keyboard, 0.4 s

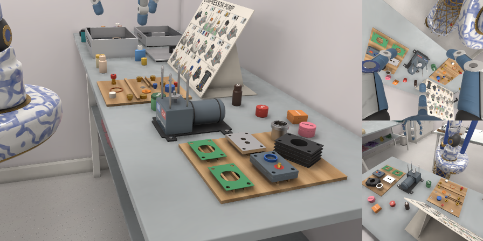R -95 102 765, -2 100 6, -41 -6 91, 111, tips 0 -66 147, 54 31 147, -54 31 147. Base. Camera 406, 1 40 92, 100 -3 0

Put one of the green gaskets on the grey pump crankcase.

> d51 f24 s2 i3 e21 j3 x30 thumb 0 10 0 index -11 -7 0 middle 11 -7 0
